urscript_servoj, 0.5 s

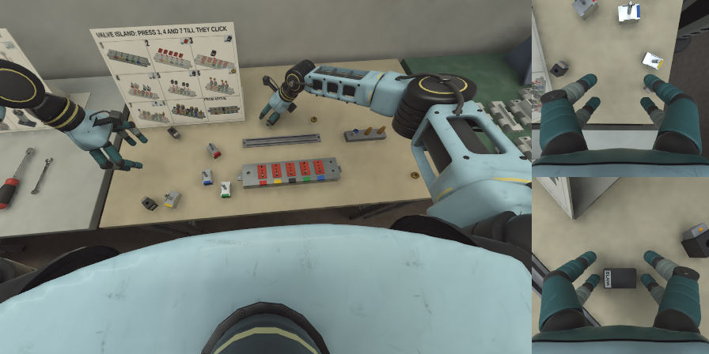R joints 78 24 -100 67 -91 47 -98, 615 -72 27, 27 33 -90, 76 -64 0, 62, tips 19 -39 131, 19 39 131, -19 39 131, -19 -39 131. L joints 69 87 -68 120 100 -84 32, 388 320 164, 0 -22 -98, -100 0 0, 61, tips 19 38 131, 19 -38 131, -19 -38 131, -19 39 131. Torso joints 715. Base. Camera 112 -4 570, 39 -4 -92, -9 -100 0
servoj([1.3607, 0.4269, -1.7452, 1.1635, -1.5870, 0.8164, -1.7068]) # right
rq_move(114) # right
set_thumb([0.019, -0.039, 0.131]) # right
set_index([0.019, 0.039, 0.131]) # right
set_middle([-0.019, 0.039, 0.131]) # right
set_ring([-0.019, -0.039, 0.131]) # right
servoj([1.1972, 1.5154, -1.1948, 2.0896, 1.7395, -1.4585, 0.5555]) # left
rq_move(117) # left
set_thumb([0.019, 0.038, 0.131]) # left
set_index([0.019, -0.038, 0.131]) # left
set_middle([-0.019, -0.038, 0.131]) # left
set_ring([-0.019, 0.039, 0.131]) # left
set_torso([0.715])
set_base([0.000, 0.000, 0.0000])

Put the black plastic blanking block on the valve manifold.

servoj([1.3566, 0.4252, -1.7465, 1.1603, -1.5896, 0.8115, -1.7067]) # right
rq_move(159) # right
set_thumb([0.019, -0.029, 0.131]) # right
set_index([0.019, 0.029, 0.131]) # right
set_middle([-0.019, 0.034, 0.131]) # right
set_ring([-0.019, -0.034, 0.131]) # right
set_index([0.019, -0.039, 0.131]) # left
set_base([0.000, 0.000, -0.0001])
